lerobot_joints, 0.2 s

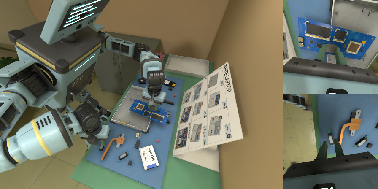R joints 132 67 -107 129 -89 83 -45, 395 -296 51, 0 0 -100, 96 28 0, 23. L joints 113 3 -80 67 80 -97 -33, 566 -19 63, 1 1 -100, -99 11 -1, 30. Torso joints 386. Base. Camera 666 -494 646, -24 67 -71, 94 34 1
{"right_j1.pos": 132.3, "right_j2.pos": 67.3, "right_j3.pos": -107.3, "right_j4.pos": 129.3, "right_j5.pos": -88.9, "right_j6.pos": 83.1, "right_j7.pos": -45.4, "right_grip.pos": 21, "left_j1.pos": 112.7, "left_j2.pos": 2.9, "left_j3.pos": -79.8, "left_j4.pos": 67.3, "left_j5.pos": 80.3, "left_j6.pos": -97.0, "left_j7.pos": -32.9, "left_grip.pos": 27, "t1.pos": 386.0, "forward.pos": 0.0, "left.pos": 0.0, "turn_left.pos": 0.0}

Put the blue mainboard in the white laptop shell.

{"right_j1.pos": 132.3, "right_j2.pos": 67.4, "right_j3.pos": -107.3, "right_j4.pos": 129.3, "right_j5.pos": -88.9, "right_j6.pos": 83.1, "right_j7.pos": -45.4, "right_grip.pos": 21, "left_j1.pos": 113.3, "left_j2.pos": 2.4, "left_j3.pos": -80.7, "left_j4.pos": 68.3, "left_j5.pos": 81.3, "left_j6.pos": -96.4, "left_j7.pos": -56.0, "left_grip.pos": 19, "t1.pos": 385.9, "forward.pos": 0.0, "left.pos": 0.1, "turn_left.pos": 0.0}
